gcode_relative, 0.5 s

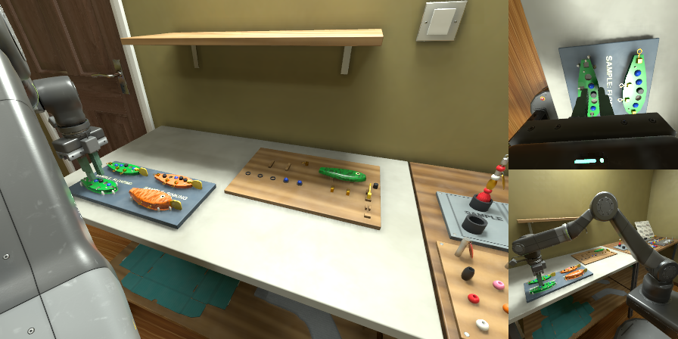R 440 534 57, 0 0 -100, 100 -1 0, 17. Base. Camera 67 -121 421, 78 34 -53, 38 -93 -3

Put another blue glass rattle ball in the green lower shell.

G91 G1 X45.4 Y-113.4 Z10.6 A0.0 B0.1 C1.9 S23.9
